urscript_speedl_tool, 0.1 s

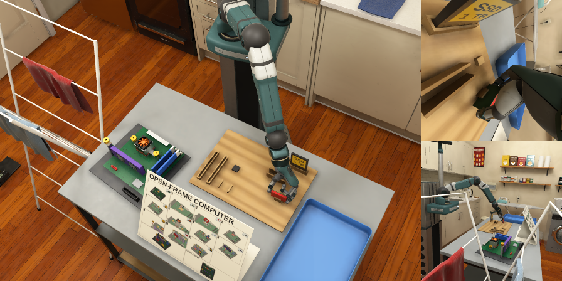R 121 1509 778, -44 82 -37, 83 22 -51, 41, tips 16 8 124, 13 84 125, 7 44 68. Base. Camera 1547, -8 82 57, 100 9 0

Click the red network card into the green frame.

speedl(in_tool([-0.003, 0.001, 0.004, 0.08, 0.11, -0.03]), a=5)
rq_move(184)
set_thumb([0.000, 0.000, 0.000])
set_index([0.000, 0.000, 0.000])
set_middle([0.000, 0.001, -0.017])
set_base([0.000, 0.000, 0.00])
